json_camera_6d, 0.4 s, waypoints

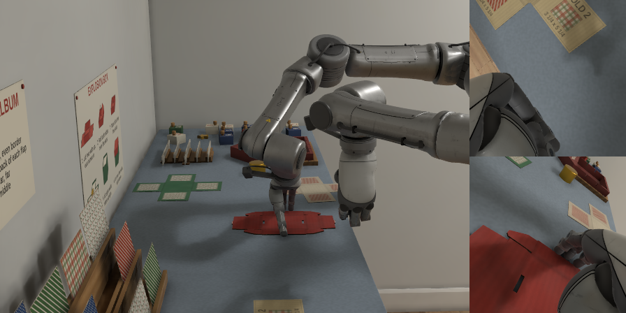R 108 160 1672, 3 96 28, 7 -28 96, 104, tips 6 -33 120, 26 132 122, 8 135 121, -11 131 120. L 212 111 1351, 3 56 83, -2 -83 56, 0, tips 22 -48 87, 19 -52 135, 7 -47 80, -11 -43 71. Base. Camera 591, -3 -97 -26
{"right": {"position": [0.108, 0.160, 1.672], "rotation": [-0.997, 0.007, 0.075, 0.070, -0.278, 0.958], "gripper": 0.104, "thumb": [0.006, -0.033, 0.120], "index": [0.026, 0.132, 0.122], "middle": [0.008, 0.135, 0.121], "ring": [-0.011, 0.131, 0.120]}, "left": {"position": [0.212, 0.111, 1.351], "rotation": [-0.999, 0.029, 0.016, -0.015, -0.829, 0.558], "gripper": 0.000, "thumb": [0.022, -0.048, 0.087], "index": [0.019, -0.052, 0.135], "middle": [0.007, -0.047, 0.080], "ring": [-0.011, -0.043, 0.071]}, "base": [0.000, 0.000, 0.000]}

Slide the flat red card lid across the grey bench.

{"right": {"position": [0.168, 0.180, 1.622], "rotation": [-0.999, 0.025, 0.028, 0.020, -0.278, 0.960], "gripper": 0.104, "thumb": [0.006, -0.027, 0.123], "index": [0.025, 0.127, 0.125], "middle": [0.007, 0.130, 0.123], "ring": [-0.011, 0.128, 0.122]}, "left": {"position": [0.212, 0.111, 1.351], "rotation": [-0.999, 0.030, 0.016, -0.016, -0.829, 0.558], "gripper": 0.000, "thumb": [0.023, -0.048, 0.087], "index": [0.018, -0.052, 0.134], "middle": [0.007, -0.047, 0.080], "ring": [-0.011, -0.043, 0.071]}, "base": [0.000, 0.000, 0.000]}
